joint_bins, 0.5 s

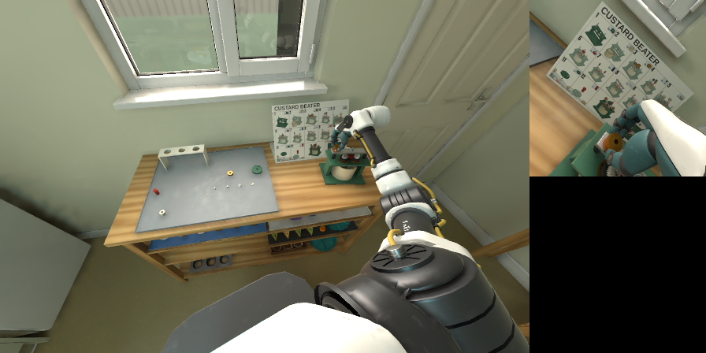R joints 25 54 76 49 -69 -2, 500 -605 1038, 0 -2 -100, 98 -19 0, 23, tips 15 27 124, 23 64 125, 6 65 126, -10 43 56, -22 42 51. Torso joints 441. Base. Head -25 48. Camera 63 -40 1542, 61 -28 -75, -42 -91 0

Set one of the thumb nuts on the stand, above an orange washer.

128 126 125 127 130 126 21 128 123 129 128 130 129 128 130 129 128 128 128 128 128 128 128 128 128 128 128 128
